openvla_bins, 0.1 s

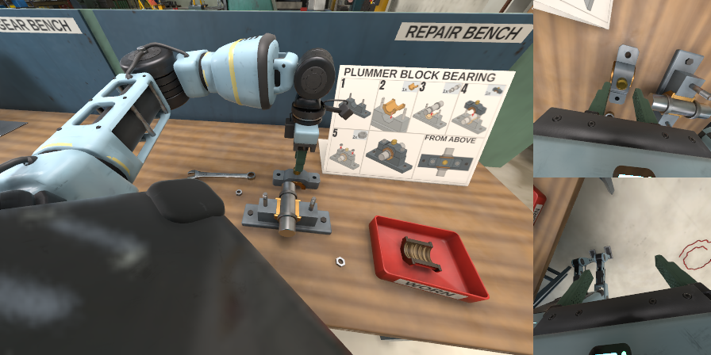R 393 270 -50, 0 69 73, 69 53 -50, 110. L 87 -45 474, 0 69 73, -12 72 -68, 40. Base. Head 46 47. Camera 404, 0 -69 -73

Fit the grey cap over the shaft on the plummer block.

128 128 128 128 128 128 255 128 133 133 128 128 128 84 128 128 128 128 128
